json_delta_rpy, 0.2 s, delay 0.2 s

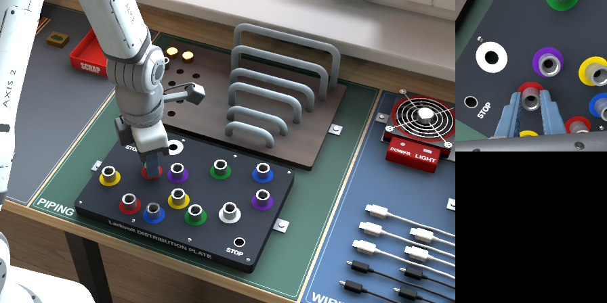R 471 -58 31, 1 0 -100, -81 -59 0, 21. Camera -251 -409 939, 64 19 -74, 27 -96 -1

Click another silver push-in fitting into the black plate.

{"arm": {"position": {"x": 0.2, "y": -0.1, "z": 6.6}, "grip": 0.00}}
